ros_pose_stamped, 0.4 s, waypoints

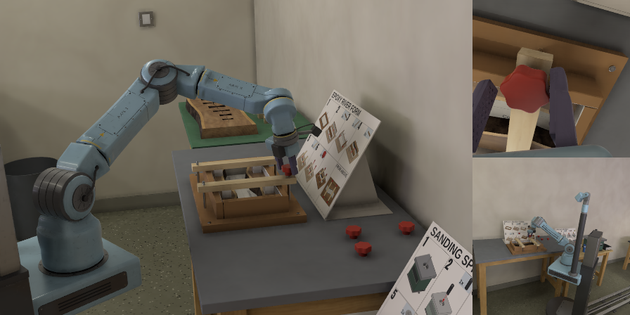R 651 -186 117, 23 -3 -97, -15 -99 0, 52. Base. Camera -559 -1313 693, 63 71 -31, 74 -67 -5
pose: {position: {x: 0.6507, y: -0.1861, z: 0.1167}, orientation: {x: 0.991, y: -0.073, z: 0.116, w: 0.008}}
gripper: {position: 0.0516}
base: {forward: 0.0000, left: 0.0000, turn_left: 0.000}

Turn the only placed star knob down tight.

pose: {position: {x: 0.6535, y: -0.1904, z: 0.1156}, orientation: {x: 1.000, y: -0.003, z: -0.002, w: 0.001}}
base: {forward: 0.0001, left: 0.0002, turn_left: 0.000}
